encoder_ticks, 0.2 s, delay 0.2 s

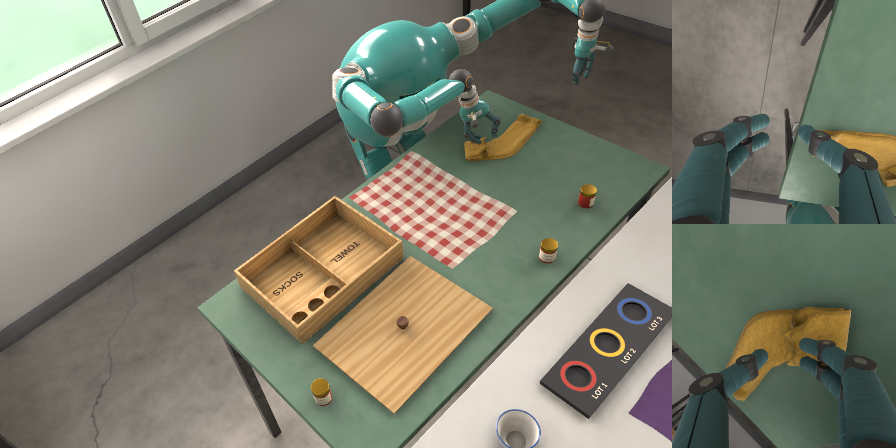R joints 124 42 -78 119 -95 70 51, 404 82 71, 20 30 -93, -52 -77 -36, 34, tips 0 -26 146, 12 25 147, -12 25 147. L joints 106 107 -65 102 -72 99 -44, 437 447 153, 1 0 -100, 38 -93 1, 32, tips 0 25 146, 12 -24 147, -12 -24 147. Torso joints 387. Base. Camera 1594 -989 1368, -64 26 -72, 50 86 -13
3459,2522,1158,3398,965,2849,2629,34,0,-26,146,12,25,147,-12,25,147,3249,3268,1309,3214,1230,3172,1544,32,0,25,146,12,-24,147,-12,-24,147,387,0,0,2048

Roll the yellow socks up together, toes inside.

3477,2582,1184,3467,1058,2904,2628,34,0,-27,146,12,24,147,-12,25,147,3249,3268,1309,3213,1230,3172,1543,32,0,24,146,12,-23,147,-12,-23,147,387,0,0,2048
